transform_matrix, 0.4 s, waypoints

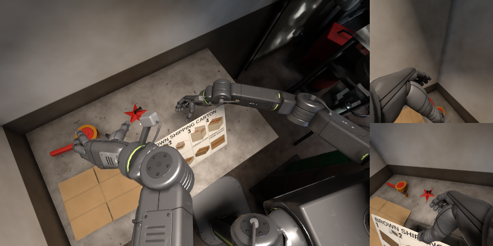R 503 218 1079, -43 55 -72, 90 24 -36, 57, tips 13 5 105, 18 74 105, 3 74 105, -10 75 102, -23 76 91. L 388 455 1409, 74 5 -67, 1 -100 -6, 81, tips 13 10 103, 18 -89 104, 3 -89 105, -11 -90 102, -24 -88 86. Base. Camera 222 360 1821, 30 -18 -94, -30 -95 8
right matrix: 0.024 0.903 -0.429 0.503 0.802 0.239 0.548 0.218 0.597 -0.357 -0.718 1.079; gripper: 0.057; thumb: 0.013 0.005 0.105; index: 0.018 0.074 0.105; middle: 0.003 0.074 0.105; ring: -0.010 0.075 0.102; little: -0.023 0.076 0.091
left matrix: 0.668 0.007 0.744 0.388 -0.044 -0.998 0.048 0.455 0.743 -0.065 -0.667 1.409; gripper: 0.081; thumb: 0.013 0.010 0.103; index: 0.018 -0.089 0.104; middle: 0.003 -0.089 0.105; ring: -0.011 -0.090 0.102; little: -0.024 -0.088 0.086
base: 0.000 0.000 0.000

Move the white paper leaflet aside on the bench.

right matrix: 0.024 0.903 -0.428 0.488 0.802 0.238 0.548 0.212 0.597 -0.357 -0.718 1.044; gripper: 0.050; thumb: 0.013 0.008 0.105; index: 0.018 0.069 0.105; middle: 0.003 0.069 0.105; ring: -0.010 0.070 0.102; little: -0.023 0.071 0.091
left matrix: 0.668 0.006 0.745 0.388 -0.046 -0.998 0.049 0.454 0.743 -0.067 -0.666 1.409
